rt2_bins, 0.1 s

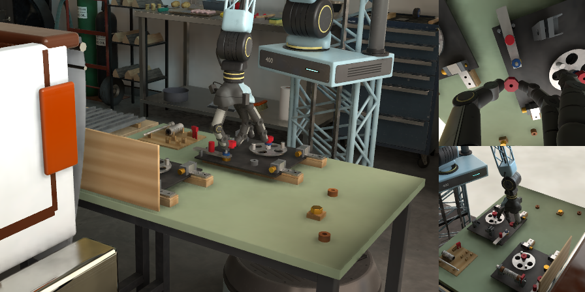R 515 168 99, 0 1 -100, -100 1 0, 24, tips 0 -26 175, 30 98 175, 0 21 178, -30 100 174. Base. Camera 1646 1548 674, -59 -75 -32, -79 61 2

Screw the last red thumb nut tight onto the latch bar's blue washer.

0 125 120 126 128 128 125 240 128 128 128 128 128 128 128 128 128 128 128 128 128 128 128
